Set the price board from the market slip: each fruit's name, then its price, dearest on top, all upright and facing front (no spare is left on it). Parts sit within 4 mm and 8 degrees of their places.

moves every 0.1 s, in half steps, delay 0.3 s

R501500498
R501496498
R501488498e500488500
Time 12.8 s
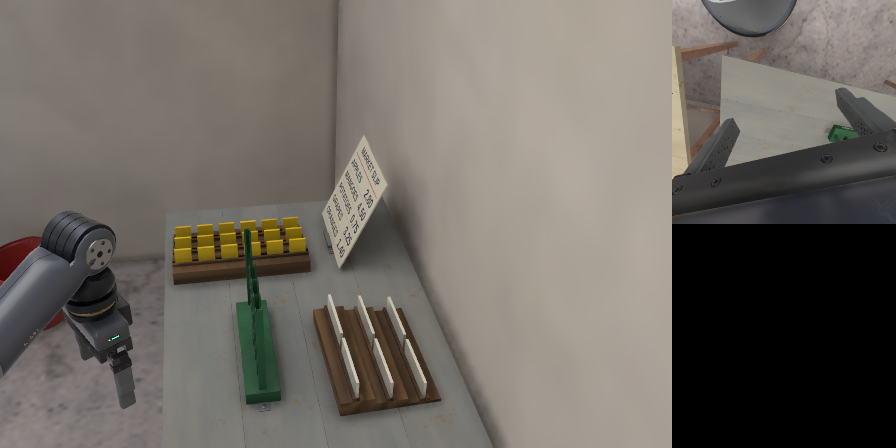C533 R420693435500600500435500576110e375661369

R500478500e500476500
R500468500e498464499
R499458497e500460500
R499448497e502458501
R501448498e502460504
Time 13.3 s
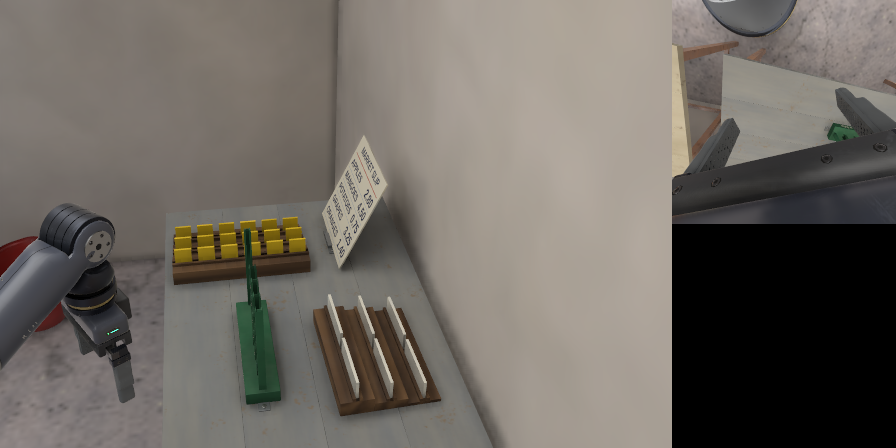C533 R420687435500600500435500576110e375656369

R501452498e501460503
R501462498e500460500
R501462498e500460500
R500460500e500460500
R500460500e500460500
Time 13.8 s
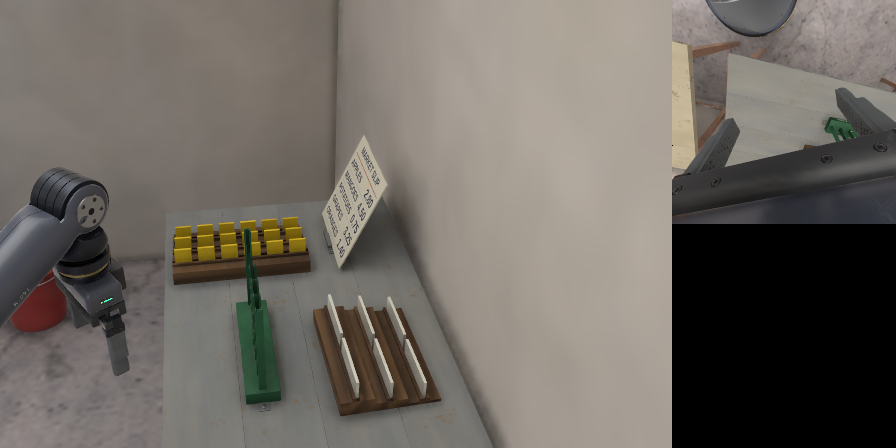C533 R420675434500600500435500576110e376645369

R501460498e500460500
R501460498e498460499
R501460498e500460500
R499458497e500458500
R499460497e498458499
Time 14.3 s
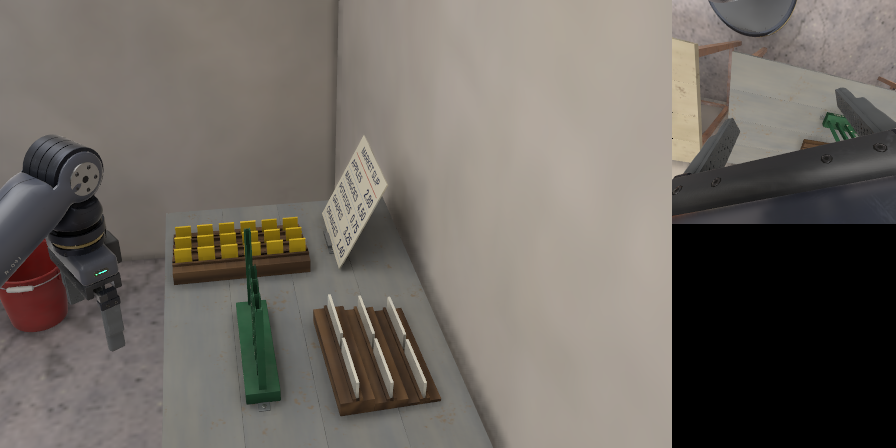C533 R420664435500600500435500576110e376634369

R501458498e500458500
R501460498e500458500
R501458498e500458500
R500456500e500458500
R500458500e500458500
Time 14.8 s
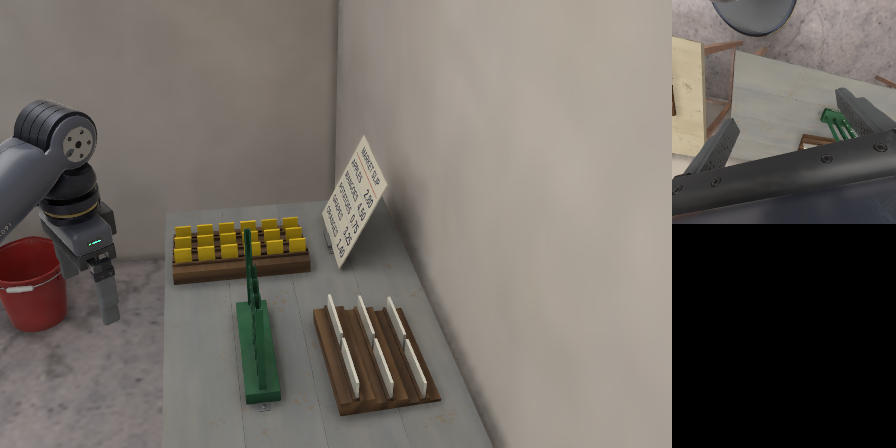C533 R420653435500600500435500576110e376623369

R501466498e499458497
R501474498e498460496
R501486498e498478496
hold
R499498497
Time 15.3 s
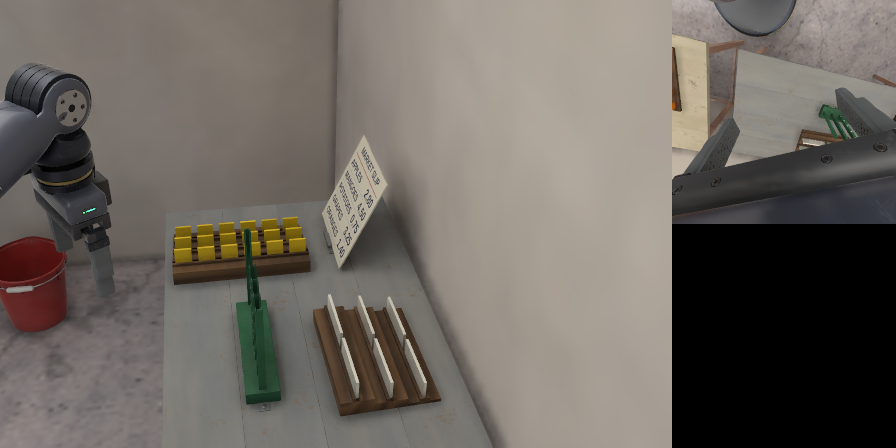C533 R420643435500600500435500576110e375611369

hold
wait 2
B501501499
B503505498
B505510495
B509516492
